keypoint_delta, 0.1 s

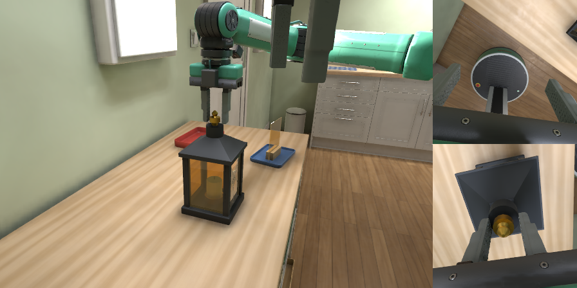R 0 187 649, 0 100 0, 92 0 -38, 36. L 86 31 329, 0 100 0, -7 0 100, 110. Camera 434, 0 37 93, 100 -1 0

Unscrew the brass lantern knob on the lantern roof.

R499500499516500523485501481 L500500500500500500500500500
